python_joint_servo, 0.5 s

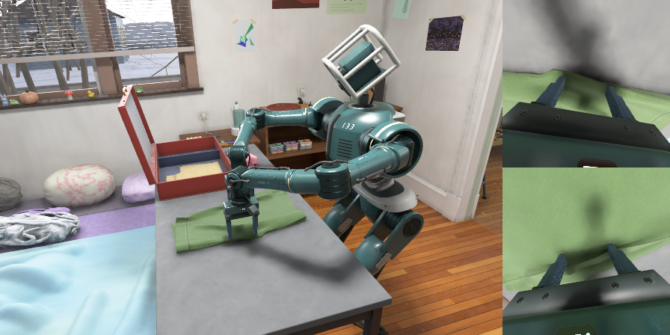R joints 91 23 -100 87 -89 81 -26, 490 -79 26, -1 -1 -100, 100 0 -1, 76. L joints 92 25 -101 77 94 -80 -39, 539 125 27, 0 -1 -100, 100 -1 0, 76. Torso joints 287. Base. Camera 733 1015 666, -24 -88 -40, -96 28 -5
right.servo_j([1.589, 0.407, -1.749, 1.522, -1.545, 1.412, -0.461])
right.gripper.move(0.076)
left.servo_j([1.598, 0.444, -1.771, 1.349, 1.640, -1.388, -0.682])
left.gripper.move(0.076)
torso.move(0.287)
base.move(0.000, 0.000, 0.000)

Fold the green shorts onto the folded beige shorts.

right.servo_j([1.583, 0.403, -1.763, 1.518, -1.548, 1.395, -0.464])
left.servo_j([1.594, 0.438, -1.794, 1.341, 1.644, -1.363, -0.686])
torso.move(0.286)
